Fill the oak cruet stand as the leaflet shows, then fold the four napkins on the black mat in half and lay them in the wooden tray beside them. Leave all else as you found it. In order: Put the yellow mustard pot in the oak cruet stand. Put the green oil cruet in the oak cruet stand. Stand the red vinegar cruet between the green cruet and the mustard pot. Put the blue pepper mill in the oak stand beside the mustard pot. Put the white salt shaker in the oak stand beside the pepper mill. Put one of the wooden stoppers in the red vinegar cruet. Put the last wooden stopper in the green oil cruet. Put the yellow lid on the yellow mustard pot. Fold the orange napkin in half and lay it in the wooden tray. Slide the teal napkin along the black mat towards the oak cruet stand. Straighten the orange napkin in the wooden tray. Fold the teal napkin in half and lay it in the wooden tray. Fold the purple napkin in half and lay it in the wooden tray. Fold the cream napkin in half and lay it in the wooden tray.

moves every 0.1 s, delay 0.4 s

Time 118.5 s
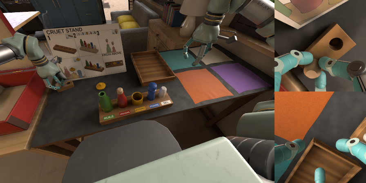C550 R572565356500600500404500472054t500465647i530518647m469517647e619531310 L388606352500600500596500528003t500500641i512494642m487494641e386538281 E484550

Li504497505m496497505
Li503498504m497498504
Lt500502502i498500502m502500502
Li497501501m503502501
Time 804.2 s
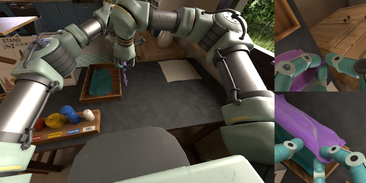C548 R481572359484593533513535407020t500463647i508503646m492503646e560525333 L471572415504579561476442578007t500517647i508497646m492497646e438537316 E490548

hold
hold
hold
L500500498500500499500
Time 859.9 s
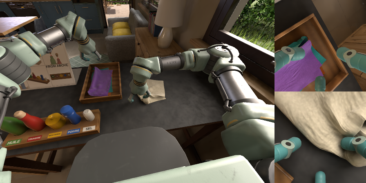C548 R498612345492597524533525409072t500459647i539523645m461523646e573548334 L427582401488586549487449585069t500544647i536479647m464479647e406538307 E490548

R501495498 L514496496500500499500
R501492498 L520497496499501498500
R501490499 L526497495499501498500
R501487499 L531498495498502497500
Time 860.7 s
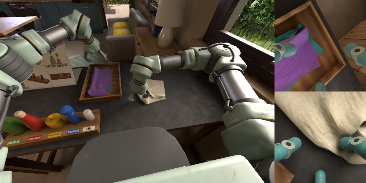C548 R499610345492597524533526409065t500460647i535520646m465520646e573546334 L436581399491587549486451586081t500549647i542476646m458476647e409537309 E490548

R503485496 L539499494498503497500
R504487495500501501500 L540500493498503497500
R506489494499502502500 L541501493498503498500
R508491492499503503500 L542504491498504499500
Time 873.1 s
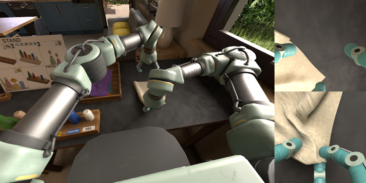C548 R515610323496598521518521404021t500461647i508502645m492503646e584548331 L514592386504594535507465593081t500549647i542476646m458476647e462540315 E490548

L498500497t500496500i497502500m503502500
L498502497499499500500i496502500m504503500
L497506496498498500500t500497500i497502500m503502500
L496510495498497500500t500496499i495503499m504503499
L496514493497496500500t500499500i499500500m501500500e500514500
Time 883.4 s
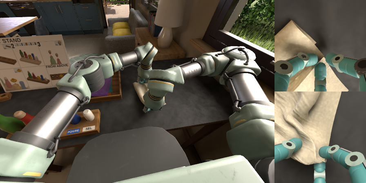C548 R516610322497598520518521404021t500461647i508502645m492503646e584548331 L509613377499597523491477597008t500518647i512493648m496498645e457552316 E490548

R500492499 L498489499
R500492499 L498489498501499499500
R500491499 L498489498501499499500
R500491499 L498489499
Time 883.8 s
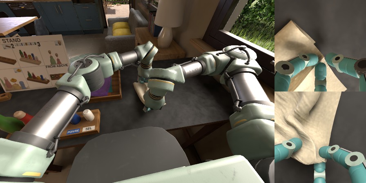C548 R516609322497598520518521404021t500461647i508502645m492503646e584547331 L509612377498597524490476597008t500518647i511494648m495498645e457551316 E490548

R500491499 L499488499501498500500
R501492499 L499488499
R501492499 L499489498502498500500
R500492499 L499490498
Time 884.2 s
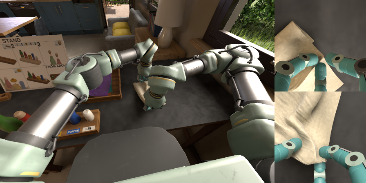C548 R516606323497598520518521404021t500461647i508502645m492503646e584545331 L509608377499597525488475596008t500518647i511494648m495498645e456549317 E490548

R500493499 L498492499
L499493499
R500496499
hold
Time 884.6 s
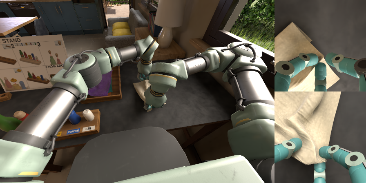C548 R517604323497598520518521404021t500461647i508502645m492503646e585544330 L509605377498597526487474596008t500518647i511494648m495498645e456547317 E490548

R499498499 L499498498
hold
hold
hold
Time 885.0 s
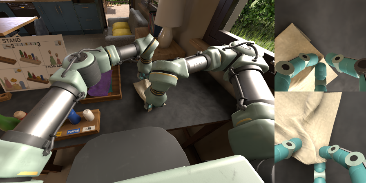C548 R517603323497598520518521404021t500461647i508502645m492503646e585543330 L509604377498596526486474596008t500518647i511494648m495498645e456546317 E490548

Li505497498m488492502
L499499499t500509500i514492497m478486501
L499499500t500515500i520488497m473484501
L499499501i515491500m483490501
L499499502499501500500t500508500m492496501
L500500502m499500500
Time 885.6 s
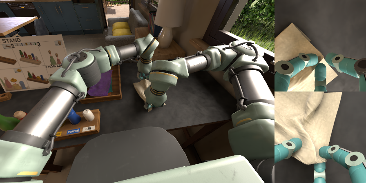C548 R517603323497598520518521404021t500461647i508502645m492503646e585543330 L509604377498596526486474595018t500520647i514492647m487492646e455546317 E490548

L500500502498502500500
L499500502
L499500502
L499500502499501500500
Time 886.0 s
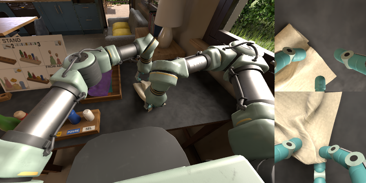C548 R517603323497598520518521404021t500461647i508502645m492503646e585543330 L509604378498597526487474596051t500533647i529483646m470483647e457546316 E490548

L499501502
L499501502499501500500
L499503501
L499504500500501500500
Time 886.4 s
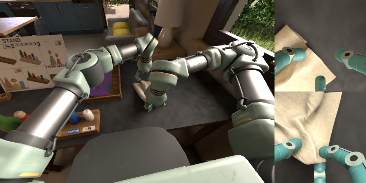C548 R516603323497598520518521404021t500461647i508502645m492503646e585543330 L509605380498597524488476596051t500533647i529483647m471483646e459547316 E490548

L499506499
L499506498
L499506498
L499506498
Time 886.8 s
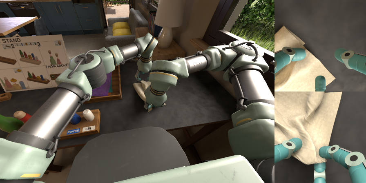C548 R517603323497598520518521404021t500461647i508502645m492503646e585543330 L509606380499597523489477597051t500533647i529483647m471483646e460548316 E490548

L499506498
L499506498
L499506498
L499507499
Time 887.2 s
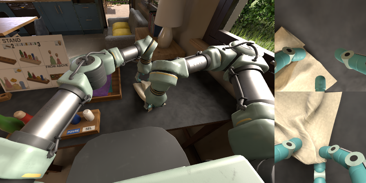C548 R516603323497598520518521404021t500461647i508502645m492503646e585543330 L509608380499597523490477597051t500533647i529483647m471483646e460549316 E490548

L499506499
L499505499
L499503498
L499502498
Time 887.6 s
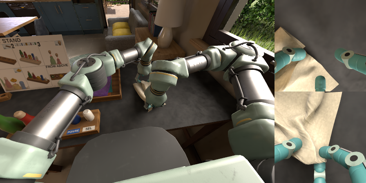C548 R516603323497598520518521404021t500461647i508502645m492503646e585543330 L509611380499597523489477597051t500533647i529483647m471483646e460551316 E490548

hold
hold
hold
Lt500496500i496502500m503502500
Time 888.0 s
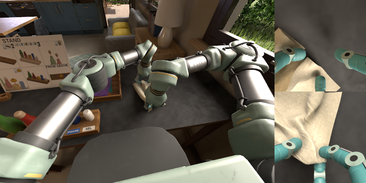C548 R516603323497598520518521404021t500461647i508502645m492503646e585543330 L509613380499597523490477597051t500533647i529483647m471483646e460552316 E490548

Lt500488500i490506500m510506500
Lt500488500i490506500
Lt500488500i489506500m510506500
Lt500495500i495503500m509505500
Lt500495500i495503500m504502500
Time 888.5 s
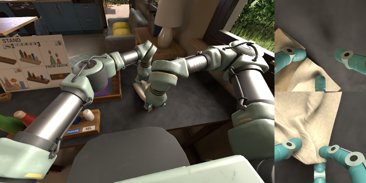C548 R516603323497598520518521404021t500461647i508502645m492503646e585543330 L509613381499597523490477597044t500529647i526485647m474485646e460552316 E490548

Lt500497500i496502500m504502500
Lt500495498i494504497m505502497
L499498497t500499500i498501500m502501500
hold
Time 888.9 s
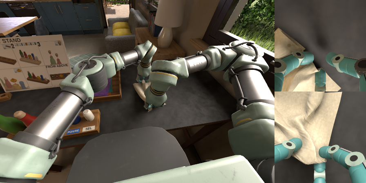C548 R517603323497598520518521404021t500461647i508502645m492503646e585543330 L509613380499597523490477597021t500518647i517490647m484491647e460552316 E490548

L499499497t500501501
L498499497
L498499496
hold
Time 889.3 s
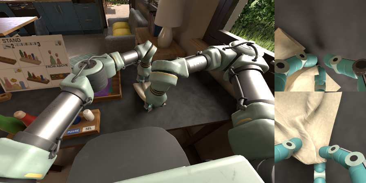C548 R516603323497598520518521404021t500461647i508502645m492503646e585543330 L509613380499597523490477597015t500515646i513492646m487492646e460552316 E490548

L499499496
hold
L499499496
hold
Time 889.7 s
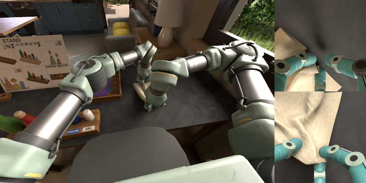C548 R516603323497598520518521404021t500461647i508502645m492503646e585543330 L509613380499597523490477597015t500516647i514492647m486492647e459552316 E490548

L498499496
hold
L499499496
L499499497
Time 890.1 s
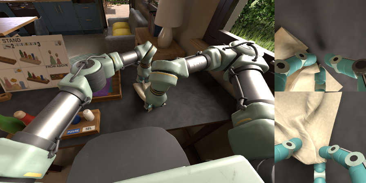C548 R517603323497598520518521404021t500461647i508502645m492503646e585543330 L509613379499597523489477597015t500516647i514492647m487492647e458552316 E490548

hold
hold
Lt500504500i503498500m497498500
Lt500512500i511494500m489494500
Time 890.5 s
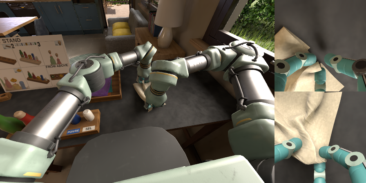C548 R517603323497598520518521404021t500461647i508502645m492503646e585543330 L509613378499597523490477597015t500516647i514492647m487492647e458552316 E490548

Lt500520500i518490500m482490500
Lt500518500i517490500m483490500
Li515491500m487492500
Li512493500m491494500
Li510494500m493496500
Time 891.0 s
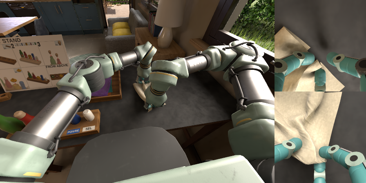C548 R517603323497598520518521404021t500461647i508502645m492503646e585543330 L508613378499597523490477597034t500526647i521488646m479488646e458552316 E490548

Li508495500
hold
L499500499i505497501
hold
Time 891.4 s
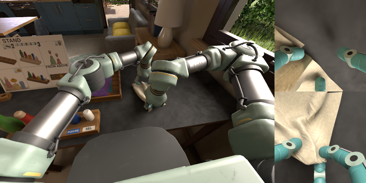C548 R517603323497598520518521404021t500461647i508502645m492503646e585543330 L508613379499597523490477597060t500538647i533481646m467481646e458552316 E490548

L499500500i503498502m499499501
L499500501i502498502
hold
L499501501i501499502m500500501
L499501501i501500502m501501501
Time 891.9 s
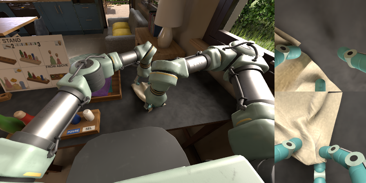C548 R517603323497598520518521404021t500461647i508502645m492503646e585543330 L508613379499597523490477597064t500538647i536480645m465480646e458552316 E490548

L499501502i500501501m502501500
L499502502i500502501m502502500
L499502503i499503501
Li498504501
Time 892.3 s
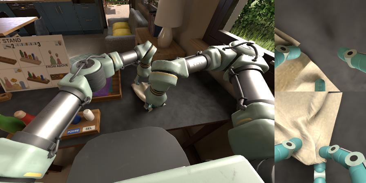C548 R516603323497598520518521404021t500461647i508502645m492503646e585543330 L508613379498597523489477597064t500538647i535478647m465479647e459552316 E490548

L499502503i498505500m501501499
L499502503i497507500
L499501503
L498499502i497507500
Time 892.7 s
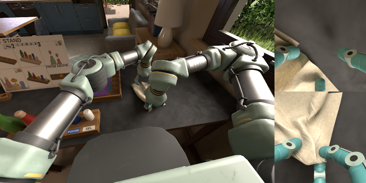C548 R516603323497598520518521404021t500461647i508502645m492503646e585543331 L508613380498597522489478597063t500538647i536477647m466481647e460552316 E490548

L498496501i497506500
L496492499
L496488498i499501499
L495486497i501497500
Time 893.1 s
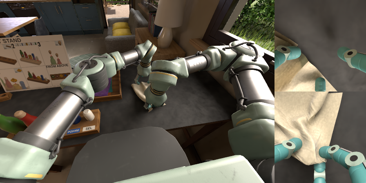C548 R517603323497598520518521404021t500461647i508502645m492503646e585543331 L508613381498597522489478597060t500538647i534480647m467481646e461552316 E490548

L495486497
L496487497i501497500
L496487497
L496489497
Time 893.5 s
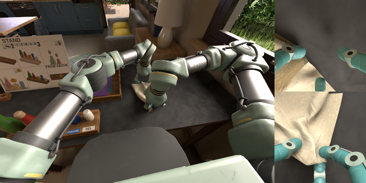C548 R516603323497598520518521404021t500461647i508502645m492503646e585543330 L508611381498597523489477597057t500538647i531485647m467481646e459550316 E490548

L497491497
hold
hold
hold
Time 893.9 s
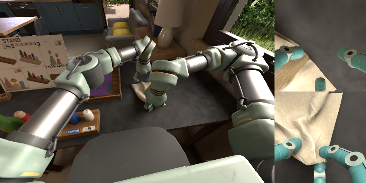C548 R517603323497598520518521404021t500461647i508502645m492503646e585543330 L507607380499597523490477597059t500538647i533481647m467481646e457548316 E490548

hold
L498499498500499500500t500499500i499500500m501500500
L497499497500498500500
L496500496500496500500
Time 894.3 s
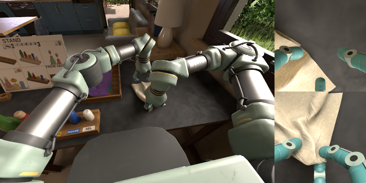C548 R517603323497598520518521404021t500461647i508502645m492503646e585543330 L506606380499597523490477597059t500538647i533481647m467481646e457547316 E490548

L495501495500494500500
L494502494500492500500
L493503493500491500500
L493503493500490500500
L493503493500491500500
